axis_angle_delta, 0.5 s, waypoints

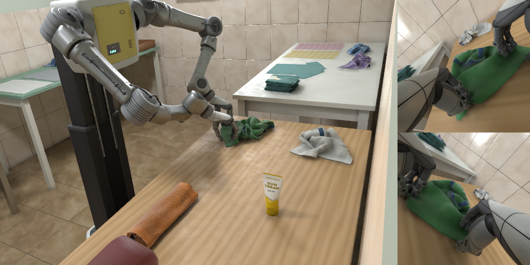R 489 187 28, 10 6 -99, 84 53 12, 33, tips 15 26 135, 24 76 135, 6 75 135, -11 76 131. L 411 343 20, 3 1 -100, -94 -35 -3, 0, tips 17 -40 135, 26 -56 136, 7 -54 136, -11 -51 131. Base. Camera 1066 -1055 686, -46 79 -42, 88 46 -9

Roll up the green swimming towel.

right position: 0.0 0.0 -0.9; gripper: 3.3; thumb: 0.0 0.0 0.0; index: 0.0 0.0 0.0; middle: 0.0 0.0 0.0; ring: 0.0 0.0 0.0
left position: 0.0 0.1 -0.2; rotation: 0.93 0.37 -0.08 0.1; thumb: 0.6 -4.4 -2.5; index: -0.8 2.5 -1.3; middle: -0.2 1.5 -0.9; ring: 0.0 0.0 0.0
